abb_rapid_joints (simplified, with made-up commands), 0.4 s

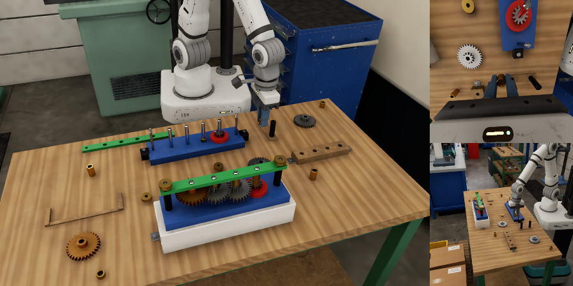R joints -30 12 128 1 41 110, 396 194 105, 0 1 -100, -99 -16 0, 18. Torso joints 479. Base. Camera 1248 -50 724, -77 9 -63, 12 99 -1
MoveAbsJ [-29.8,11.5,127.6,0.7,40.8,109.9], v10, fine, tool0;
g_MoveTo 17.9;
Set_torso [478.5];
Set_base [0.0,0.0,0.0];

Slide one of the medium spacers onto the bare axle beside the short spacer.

MoveAbsJ [-16.2,4.6,133.6,0.1,42.0,96.7], v300, fine, tool0;
g_MoveTo 0.0;
Set_base [0.1,0.0,0.0];
